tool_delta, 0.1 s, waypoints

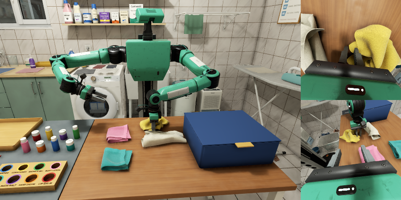R -274 391 955, 91 42 6, 6 0 -100, 61. L 15 574 913, -1 100 1, -6 -1 100, 19. Base. Camera 1391, 0 39 92, 100 0 0

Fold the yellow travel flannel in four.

R500500499 L500503502500500499493 B500500500
